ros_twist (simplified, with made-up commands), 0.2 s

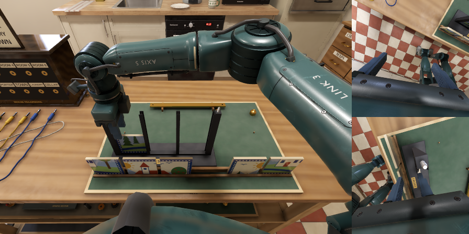R 454 83 972, 0 0 -100, 98 -19 0, 35. L 316 372 1135, 0 0 -100, 0 -100 0, 110. Base. Head -11 45. Camera 109 -16 1343, 69 -13 -71, -19 -98 0

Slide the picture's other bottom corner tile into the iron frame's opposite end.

right_twist: {linear: {x: -0.154, y: 0.106, z: -0.029}, angular: {x: -0.01, y: 0.00, z: 0.00}}
right_gripper: {position: 0.035}
left_twist: {linear: {x: 0.000, y: 0.000, z: 0.000}, angular: {x: 0.00, y: 0.00, z: 0.00}}
left_gripper: {position: 0.110}
cmd_vel: {linear: {x: 0.000, y: 0.000}, angular: {z: 0.00}}
head: {pan: 0.00, tilt: 0.00}
